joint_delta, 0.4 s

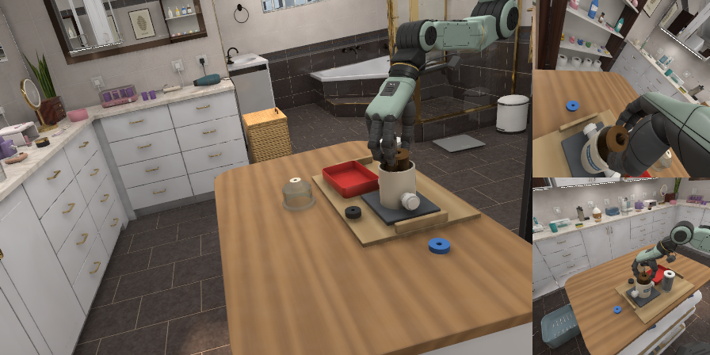R joints -45 1 98 2 -63 -3, 424 376 934, 0 0 -100, 68 74 0, 48, tips 20 22 149, 31 90 150, 8 90 150, -13 49 71. Torso joints 837. Camera 532 1219 1271, 22 -90 -39, -97 -16 -18

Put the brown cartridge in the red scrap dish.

R500507565499428503485t501513498i499493499m500494499r500502496
